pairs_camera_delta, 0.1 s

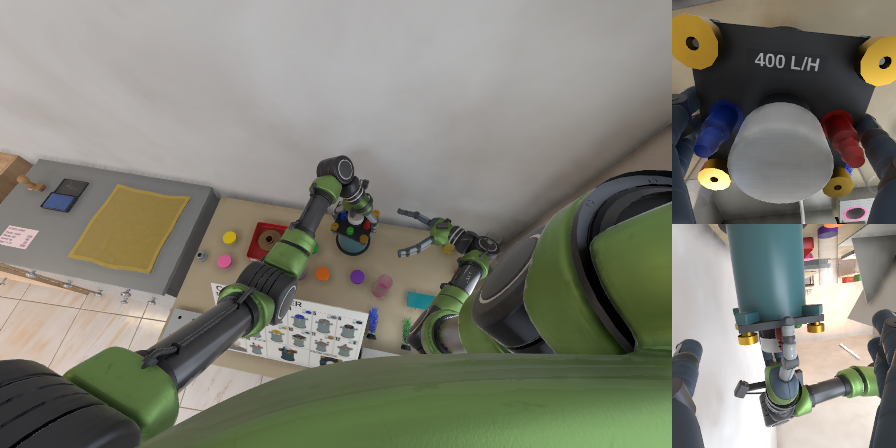R 213 25 887, -97 2 24, -9 89 -45, 126, tips 0 -75 145, 12 74 147, -12 74 147. L 63 -7 897, 1 45 89, 90 38 -20, 113, tips 0 64 146, 12 -66 147, -12 -66 147. Base. Head -14 63. Camera 984, 0 -45 -89

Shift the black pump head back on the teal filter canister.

R: position x=+0 y=+0 z=+0 thumb thumb_x=+0 thumb_y=+0 thumb_z=+0 index index_x=+0 index_y=+0 index_z=+0 middle middle_x=+0 middle_y=+0 middle_z=+0 | L: position x=+0 y=+1 z=+3 rotation rx=+0.1 ry=+0.0 rz=+0.0 grip=-14 thumb thumb_x=+0 thumb_y=-43 thumb_z=-1 index index_x=+0 index_y=+37 index_z=+2 middle middle_x=+0 middle_y=+37 middle_z=+2 | base forward=+0 left=+0 turn_left=+0.0 | head pan=+0.1 tilt=+0.0
